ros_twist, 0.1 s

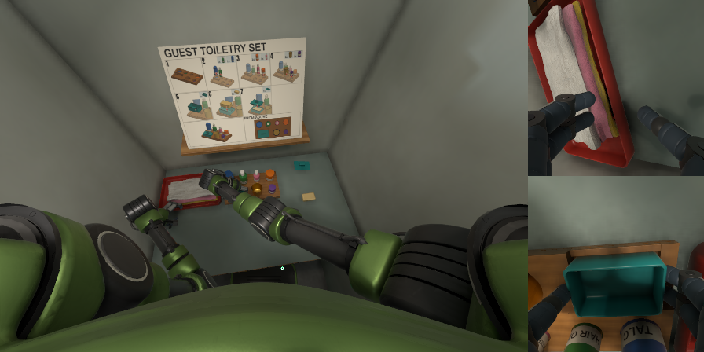R 482 152 843, 9 -3 -100, -15 99 -5, 89, tips 0 -54 145, 12 53 146, -12 53 146. L 361 417 893, 51 -15 -85, -82 23 -53, 43, tips 0 31 146, 12 -29 146, -12 -30 147. Base. Head 0 60. Camera 99 3 1711, 50 0 -87, 0 -100 0

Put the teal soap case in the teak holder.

right_twist: {linear: {x: 0.000, y: 0.000, z: -0.003}, angular: {x: 0.00, y: 0.00, z: 0.00}}
right_gripper: {position: 0.074}
right_thumb: {thumb_x: 0.000, thumb_y: 0.000, thumb_z: 0.000}
right_index: {index_x: 0.000, index_y: 0.000, index_z: 0.000}
right_middle: {middle_x: 0.000, middle_y: 0.000, middle_z: 0.000}
left_twist: {linear: {x: 0.000, y: 0.000, z: 0.000}, angular: {x: 0.00, y: 0.00, z: 0.00}}
left_gripper: {position: 0.044}
left_thumb: {thumb_x: 0.000, thumb_y: 0.000, thumb_z: 0.000}
left_index: {index_x: 0.000, index_y: 0.000, index_z: 0.000}
left_middle: {middle_x: 0.000, middle_y: 0.000, middle_z: 0.000}
cmd_vel: {linear: {x: 0.000, y: 0.000}, angular: {z: 0.00}}
head: {pan: 0.00, tilt: 0.00}
